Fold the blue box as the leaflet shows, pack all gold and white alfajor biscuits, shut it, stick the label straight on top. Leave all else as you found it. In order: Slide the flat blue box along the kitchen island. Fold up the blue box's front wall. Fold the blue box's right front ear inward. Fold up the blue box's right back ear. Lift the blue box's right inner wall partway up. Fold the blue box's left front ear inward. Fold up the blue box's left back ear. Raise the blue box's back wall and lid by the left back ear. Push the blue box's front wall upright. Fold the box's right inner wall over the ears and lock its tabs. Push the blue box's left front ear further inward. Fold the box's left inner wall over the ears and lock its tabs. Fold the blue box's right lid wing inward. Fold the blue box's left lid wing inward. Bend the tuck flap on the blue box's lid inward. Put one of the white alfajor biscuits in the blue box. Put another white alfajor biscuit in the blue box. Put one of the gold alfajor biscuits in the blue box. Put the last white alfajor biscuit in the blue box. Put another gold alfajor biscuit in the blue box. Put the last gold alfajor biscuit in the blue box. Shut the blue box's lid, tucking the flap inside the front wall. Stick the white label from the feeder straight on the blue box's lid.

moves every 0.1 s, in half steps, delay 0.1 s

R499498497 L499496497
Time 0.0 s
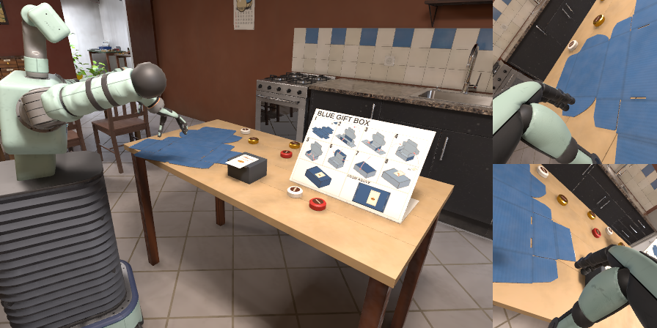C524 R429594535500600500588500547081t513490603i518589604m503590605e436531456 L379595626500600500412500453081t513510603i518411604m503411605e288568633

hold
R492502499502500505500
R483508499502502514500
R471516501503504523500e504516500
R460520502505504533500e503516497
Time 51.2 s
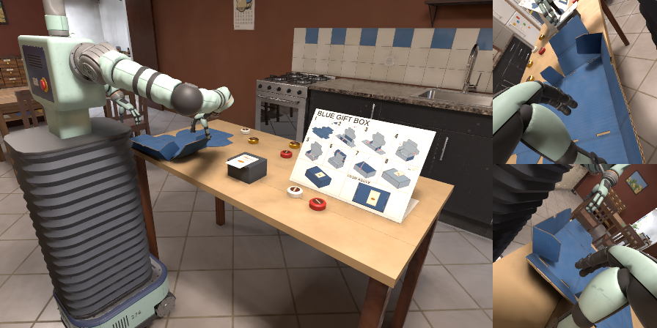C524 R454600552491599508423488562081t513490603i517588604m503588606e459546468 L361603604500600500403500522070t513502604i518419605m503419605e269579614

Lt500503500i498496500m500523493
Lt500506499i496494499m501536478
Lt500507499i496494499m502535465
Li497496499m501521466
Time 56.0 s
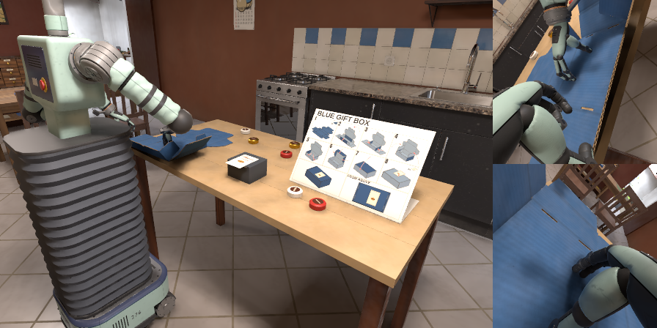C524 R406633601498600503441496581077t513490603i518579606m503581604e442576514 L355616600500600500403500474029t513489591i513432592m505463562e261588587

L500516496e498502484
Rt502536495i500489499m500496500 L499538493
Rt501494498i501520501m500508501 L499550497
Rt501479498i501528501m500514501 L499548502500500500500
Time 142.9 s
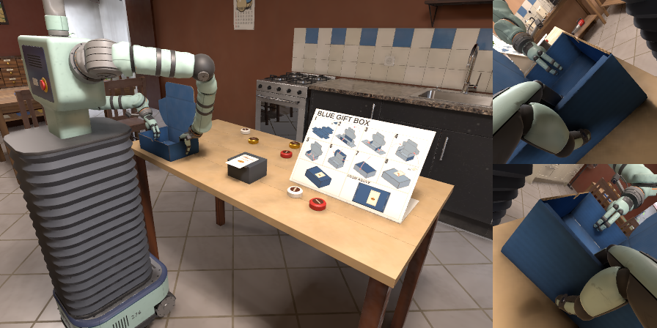C524 R431630577490599509425486565008t515527604i522547606m504547605e463530520 L385627616510599491426514565007t513470603i516450604m503449604e294581623

Rt499493500i500509499m500508500 L496524498495500496500t500508500i501493500m500493500
Rt499491500i499515499m500511500 L496522498497500497500t500510501i501491501m500493501
Rt498493500i497512500 L499520497t500508502i502493501
Rt498497500i497506500m500506500 L496524498i501498501
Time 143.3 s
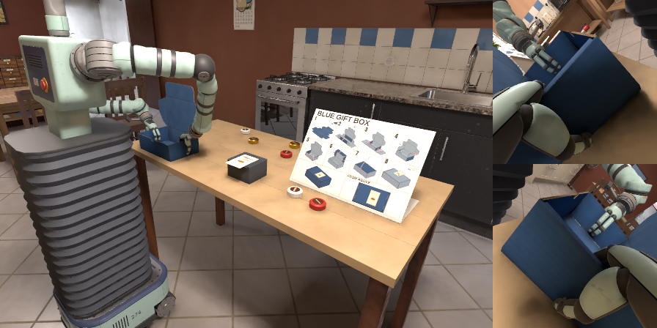C524 R431630577490599509425486565021t515521604i522555605m504555605e463530520 L385632617514598487426519565019t513476603i516444605m503444604e294584619

R500494496i497501500 L496528500
R497492492 L496530500
R497494497
Ri499500500 L495526502
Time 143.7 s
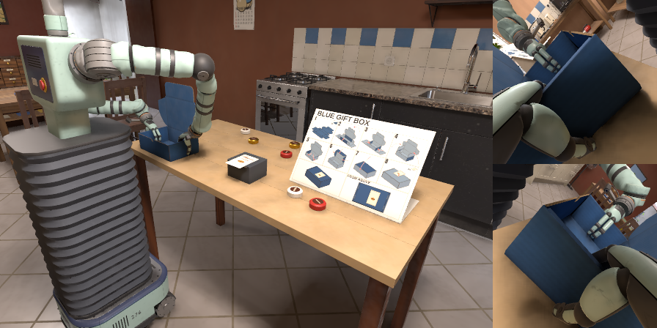C524 R431629575490599509425486565030t513518604i519561605m504561605e464529519 L385632616515598487426520565026t513480605i517441606m503441605e295584619

L496510500505500504500
L496494500506500507500
L496492498
hold
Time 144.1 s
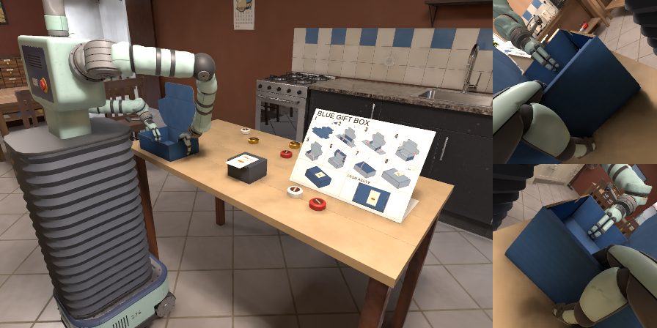C524 R431629576489599509425486565030t513518604i518561605m504561605e464529519 L384631617512599489426516565026t513480605i517442606m503441605e294583620

hold
L499496497
hold
hold
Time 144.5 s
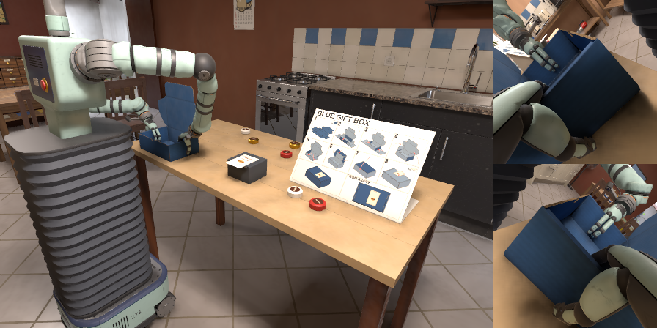C524 R431629576490599509425486565030t513518604i518561605m504561605e464529519 L384631616512599489426516565026t513480605i517442606m503441605e294583620

hold
L497498501
hold
hold
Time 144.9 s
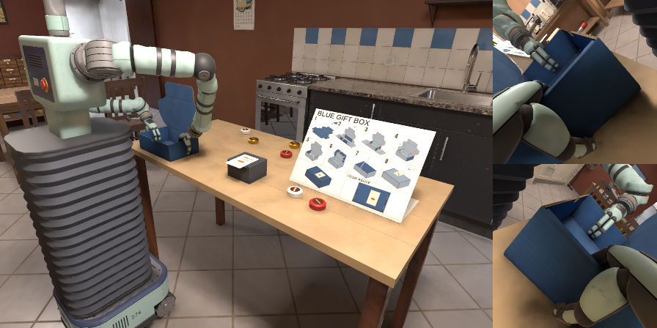C524 R431629576490599509425486565030t513518604i518561605m504561605e464529519 L384631617512599489426516565026t513480605i517442606m503441605e294583620

hold
R499496497502502501500t500494500i500506500m500506500 L498490499t500505500i500495500m501495501
R502494496t500493500m500507500 L498484499t500509500i500491500m501491501
R500488496 L498480499502500501500
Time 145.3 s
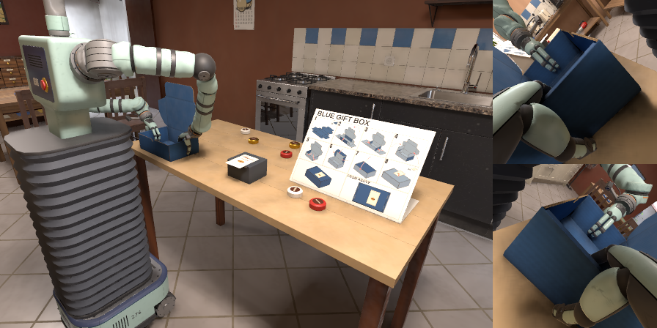C524 R431629576489599510426485566035t513516604i518564605m504563605e464529518 L384630617512599489426516565030t513482605i517439606m503439605e294583621

R497478497 L498476499m500495500
R499454497501500503500i500501500 L496454498498500499500
R501430494504500506500 L494428499495498496500
R502418490509502510500 L488418501491498490500
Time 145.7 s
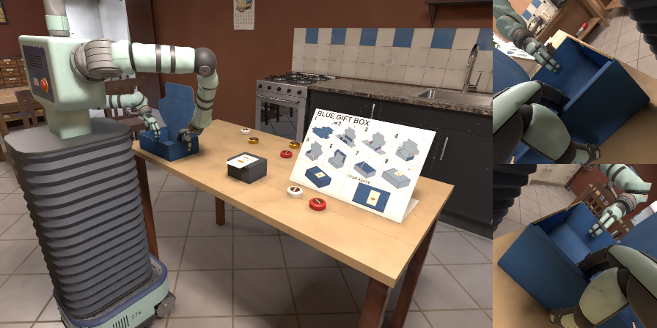C524 R431621575488599511426484566043t513511604i518567605m504568605e465524516 L384622617512599489426516565043t513489605i517433606m504432606e292581623

R501424487510502511500 L487424501490498489500
R501452492 L492452499
R501484498503500503500 L498484499
R500498500 L502498501498500499500
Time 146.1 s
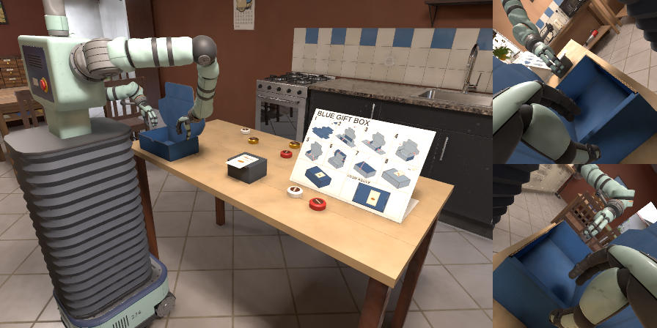C524 R432608573483597516428476565044t513511604i518567605m504568605e466515509 L382609617518597485426523563044t513489605i517433606m504432606e288576627

L500498500
R502496496t500497500i500503500m500503500 L500496496t500502500i500498500m500498500
R520492480507506505500t500492500i500509500m500508500 L512494477505492504500t500508500i500492500m500493500e513506495
R539486465514514513500t500487500i500513500m500513500 L527492459510486511500t500513500i500487500m500488500e528508497
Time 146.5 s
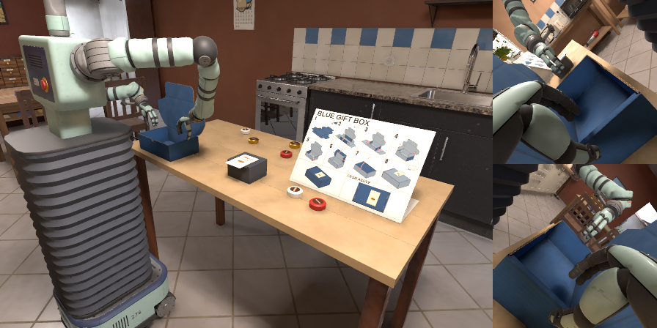C524 R433608573481597517429475565046t513510604i518569605m504569605e467515508 L383609616518597485425523562046t513490605i517432606m504431606e288576627

R552486457518516514500 L534490452511482516500e539506502
R554488456518516514500m500506500 L537496451511482516500
R551488459518516514500 L536514457510484513500
R549486463518514514500 L533532464509486510500
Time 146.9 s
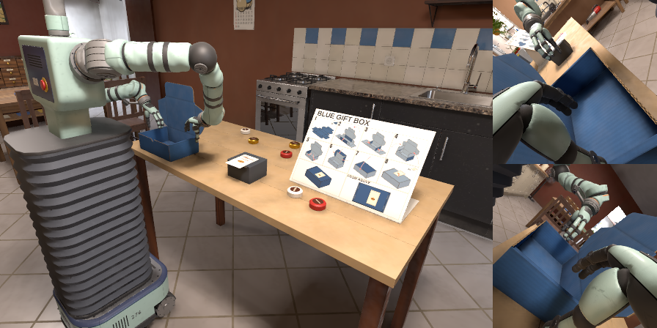C524 R444606565474591532441459569070t513498605i518580605m504581605e468519492 L391609607508600495416510553069t513501605i517420606m504420606e295578627

R549486463518514514500 L530548472507488510500m500499500
R545488463516514514500 L524558480504492506500
R526492476509510508500 L511570490
L502576496502498501500
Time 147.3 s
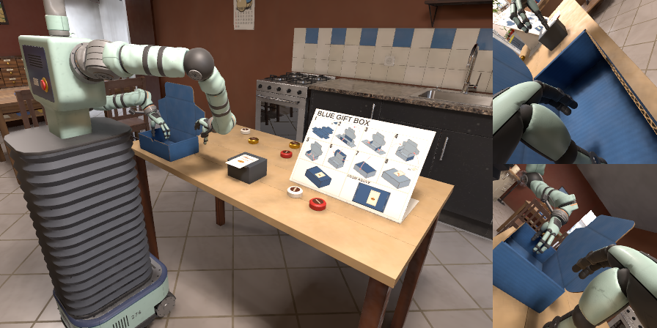C524 R455603557469583546453445569070t513498604i518581605m504581605e466523481 L397621601502600499411502546070t513502605i517420606m504420606e304583622

R497496501 L496566500e498524469
L495546502501500498500
L496522500
L496514500
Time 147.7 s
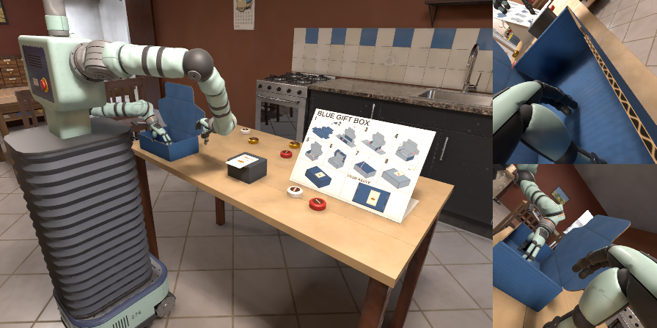C524 R455603557469583546454444569070t513498604i518581605m504581605e466523480 L397633601502600499411502546071t513503604i517420606m503420605e304587616

hold
hold
Lt500497501
Lm500498501
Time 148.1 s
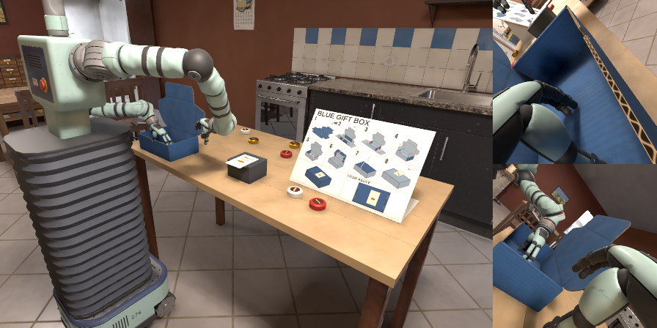C524 R455603557469583546454444569070t513498604i518581605m504581605e466523480 L398633601502600500411502546072t513504604i517420606m503421605e305587616

R497496503 Lt500496501
R496496505
Lt500495500m500497501
hold
hold
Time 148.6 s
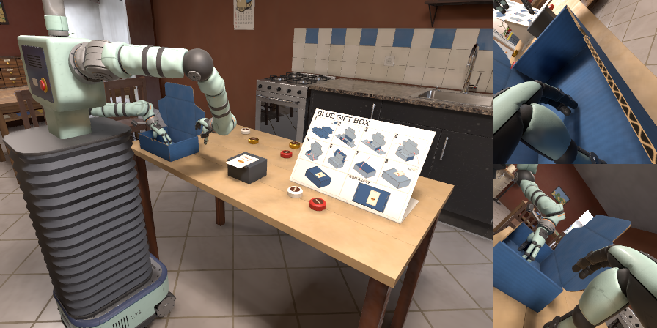C524 R454603557469583546454444569070t513498604i518581605m504581605e466523480 L398633601502600500411501546071t513504604i517420606m503420605e305587616

L495514502t500494500
R515500515502500501500
R541504542505500502500
R556510562507500505500e508536567 Lt501494501m501498501
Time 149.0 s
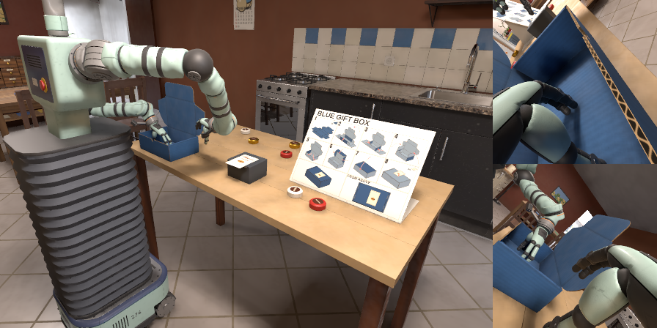C524 R456603559469583547454444569070t513498604i518581605m504581605e466524482 L397633601502600500411502546071t512503604i517420606m503419605e305587616

R561512566507500505500
R540508563505502502500
R497504557
R465500539 Lm500498502
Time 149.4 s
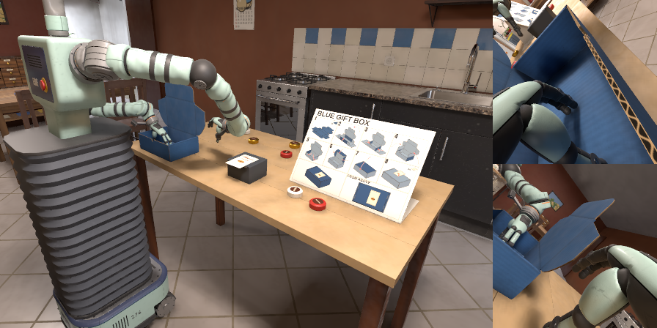C524 R467605572465579550456439566070t513498604i518581605m504581605e467533496 L398633601502600500411502546071t513503604i517420606m504419605e305587616

R453496512
R449496486 Lt500493502m499498502
R447496466498500499500
R442496468496500498500
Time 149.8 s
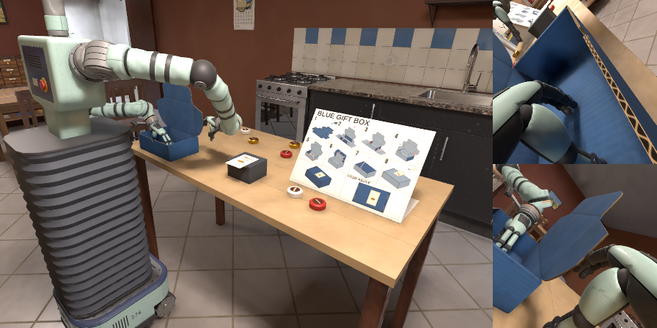C524 R458606576466579551456439566070t513498604i518580605m504581605e467532495 L397633601502600499411502546071t513503604i517420606m504419606e304587616

R435496484495500496500 Lt500493501m500497501
R432494505493504495500e500486489 Lt500492501i500503500m500501500
R432492520491508496500i502503500 Lt500484501i500509501m500504500
R437490534487510494500 Lt501476501i500514501m500507500
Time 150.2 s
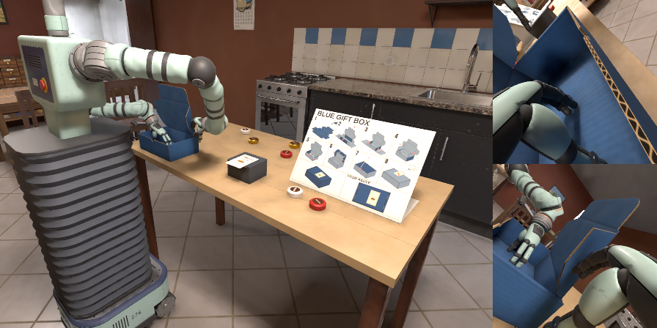C524 R444605572470582549456443570069t513498604i516578605m504581605e467529488 L398633601502600500411502546070t513503605i517420606m504420606e304587616

R447490546486514492500i502504500 Lm500507500
R462490556484516491500i501502500 Lt501481501i500507500m500506500
R479490563480516491500i500499500 Lt501486500i500504500m500502500
R495488561482516492500i499499500 Lt501490500i500501500m500498500
